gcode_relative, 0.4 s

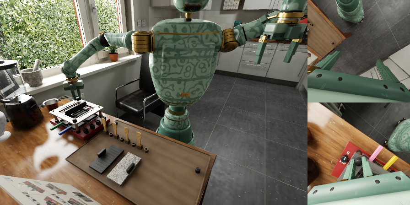R -33 -685 118, -1 0 -100, -16 99 0, 20. L 404 232 454, 0 0 -100, 0 100 0, 110. Base. Camera 925 -272 595, -87 9 -49, 11 99 0

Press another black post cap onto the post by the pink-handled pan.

T1 G91 G1 X0.0 Y0.0 Z0.0 A0.0 B0.0 C0.0 S34.2
